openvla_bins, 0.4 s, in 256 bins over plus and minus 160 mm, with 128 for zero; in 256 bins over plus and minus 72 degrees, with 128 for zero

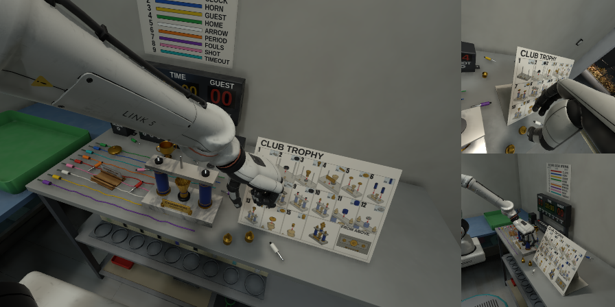R 50 128 588, -9 77 63, 93 -15 32, 38, tips 21 37 176, 33 96 178, 9 97 178, -14 57 94, -30 55 84. Base. Camera 634, 8 -78 -62

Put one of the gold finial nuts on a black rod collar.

138 148 133 126 150 145 71 128 128 128 128 128 128 128 128 128 128 128 128 128 128 128 128 128 128
